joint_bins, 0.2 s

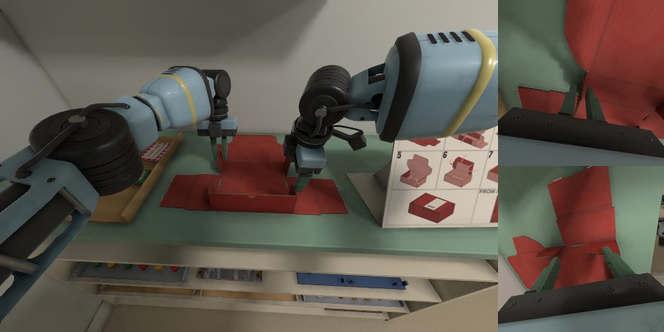R joints 151 25 -113 100 -77 72 -21, 547 -100 86, 22 1 -97, -97 -1 -22, 79. L joints 129 0 -101 27 108 -100 26, 661 117 46, -17 -1 -98, 1 -100 1, 18. Torso joints 330. Base. Camera 222 4 380, 76 4 -65, 5 -100 0

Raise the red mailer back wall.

128 128 128 128 128 128 128 185 128 128 128 128 128 128 128 38 128 128 128 128
